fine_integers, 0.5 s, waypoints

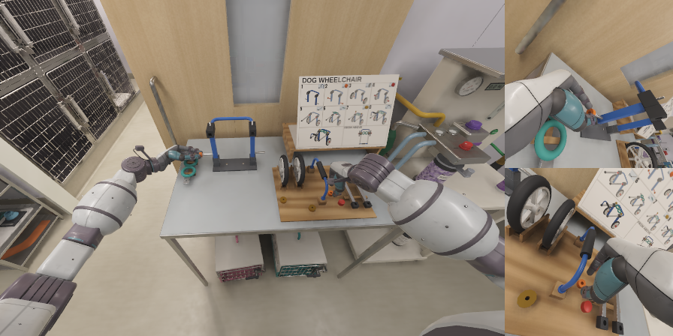R 562 -355 932, 0 -9 -100, 99 -11 1, 17, tips 21 32 153, 23 84 155, 9 54 93. L 760 214 957, -2 -99 -11, -97 -1 25, 4, tips 22 -42 153, 25 -76 155, 9 -56 79. Head -3 47. Camera 125 -4 1536, 68 -3 -73, -5 -100 0
56240,-35531,93225,22945,20522,-933,1667,2104,3190,15318,2298,8369,15469,858,5425,9321,75971,21410,95693,13975,-10998,9563,436,2244,-4160,15308,2451,-7647,15512,888,-5625,7869,-511,8197

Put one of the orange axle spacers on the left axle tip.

56266,-35533,93189,22946,20522,-932,1677,2081,3269,15348,2266,8394,15555,876,5455,9327,75909,20408,95691,13969,-10989,9568,0,2505,-5663,14870,2634,-6212,15088,890,-5528,7949,-504,8193
